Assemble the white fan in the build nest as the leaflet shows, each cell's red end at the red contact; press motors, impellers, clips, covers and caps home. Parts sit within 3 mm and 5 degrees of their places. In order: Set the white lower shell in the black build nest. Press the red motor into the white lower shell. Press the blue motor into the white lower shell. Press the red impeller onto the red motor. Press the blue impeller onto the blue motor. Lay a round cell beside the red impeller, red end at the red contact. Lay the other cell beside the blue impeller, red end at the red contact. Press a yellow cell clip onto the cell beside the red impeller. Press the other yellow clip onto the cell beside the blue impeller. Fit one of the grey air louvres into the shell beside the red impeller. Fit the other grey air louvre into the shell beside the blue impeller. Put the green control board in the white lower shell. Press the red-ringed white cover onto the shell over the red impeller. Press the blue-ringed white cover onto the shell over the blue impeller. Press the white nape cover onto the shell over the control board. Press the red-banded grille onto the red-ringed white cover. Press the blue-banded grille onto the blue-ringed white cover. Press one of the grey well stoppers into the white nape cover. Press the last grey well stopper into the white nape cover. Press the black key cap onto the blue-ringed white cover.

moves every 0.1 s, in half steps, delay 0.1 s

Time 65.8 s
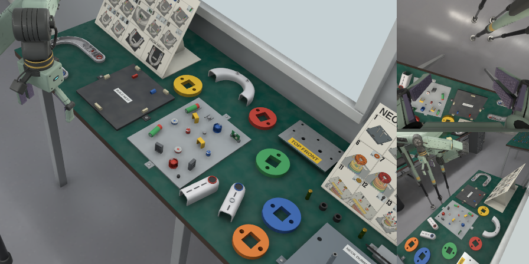C547 R431707458500600500411500546120e413677541

hold
B501498495
B504494484
B508489468
B511483452
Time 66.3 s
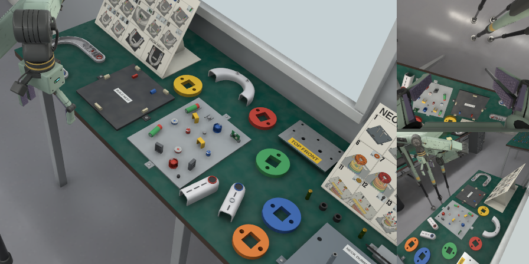C547 R433707455500600500413500549120e416677540

B513479440
B514476433
B515475430
B515475432
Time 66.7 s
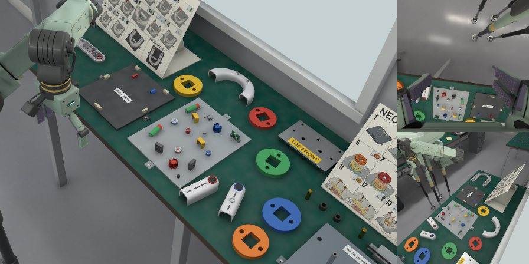C547 R444707440500600500421500562120e441677525

B513478439
B511482450
B508487463
B505493479
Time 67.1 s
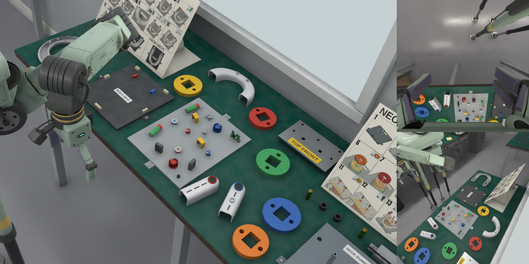C547 R454707418500600500435500576120e467677504

hold
hold
hold
hold
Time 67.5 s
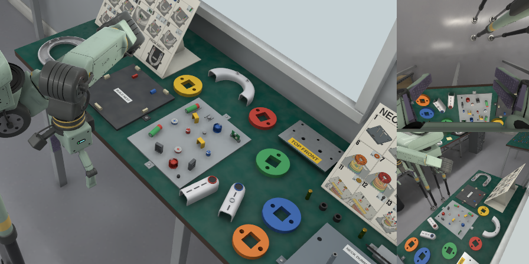C547 R455707416500600500437500577120e471677499

hold
R499506525500496500500
R498514552500490500493
R498524587500482500500
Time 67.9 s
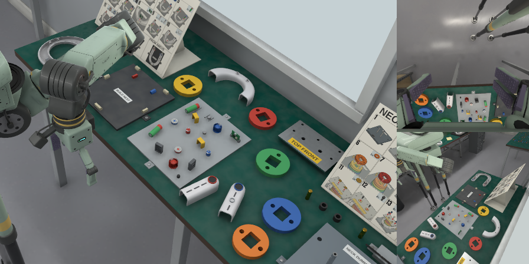C547 R455708419500600500435500576120e471677501

R497530607500476500486
R492532621500472500500
R485534627502470501490
R478534624502468501500
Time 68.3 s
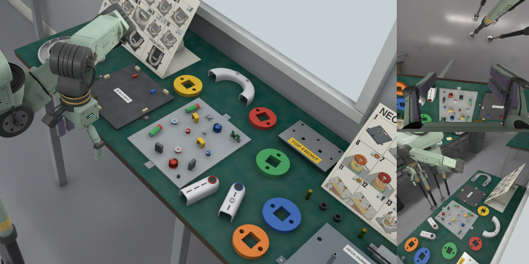C547 R454714442501600499422501563105e463686522

R470534621501466503489
R464534621502464501500
R458534621502462501487
R455534618502460501500e347560584
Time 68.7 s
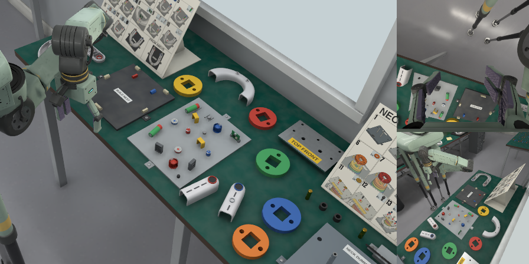C547 R448720464501600499411501545092e445700545

R454532613503462503487e307540574
R453532615503462503500e273528550
R452532612502462501487e264526515
R454532613502460501500e263524485
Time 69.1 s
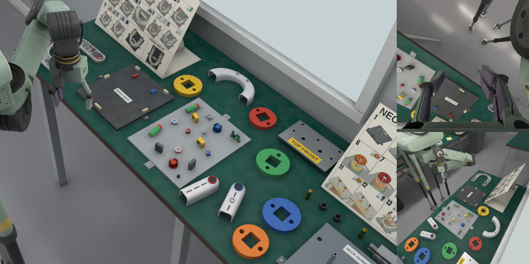C547 R437728491500600499401500515075e406711560

R453532615502460501487e282524456
R452532619502460501500e307524435
R453532617502460501493e334508419
R452534619502460501500e348482403
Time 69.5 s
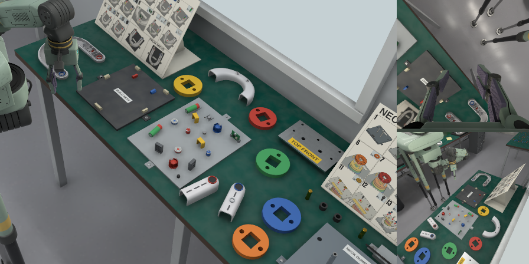C547 R429735512500600499401500490060e361717553

R449534620502460501500e370460397
R450534618502462501500e401438399
R452534619504464500500e428420405
R454534619504466500500e456414422
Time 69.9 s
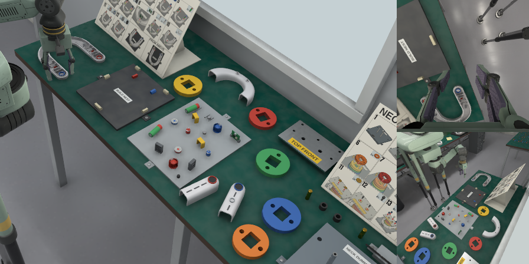C547 R417743540500600498409499459057e333711532

R451534622504468500500e479448454
R451540621502468501500
R457548612502472501500
R465556589504478501500
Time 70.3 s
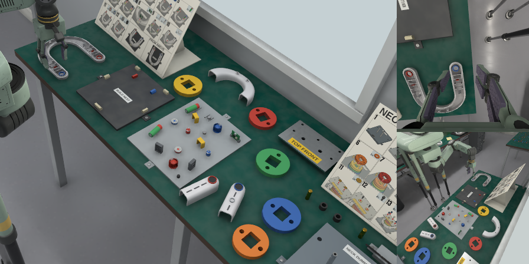C547 R408749561500600499419499441057e328701523

R477558557504484501500
R492544529502490501500
R500522513
R501506503
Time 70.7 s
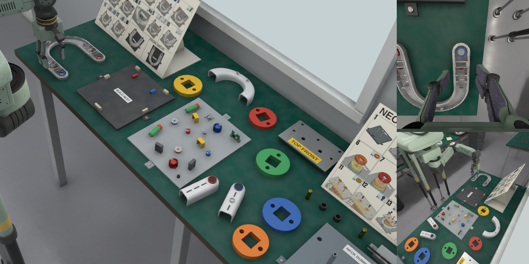C547 R403761574500600499427499431057e328707525

hold
hold
hold
R500506504503500499500
R501514509
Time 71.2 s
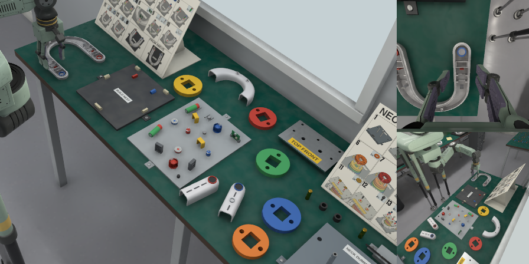C547 R403761574500600499427499431057e328707525

R500526506
R501534503500498500500
R500532500
R500524500500500500474
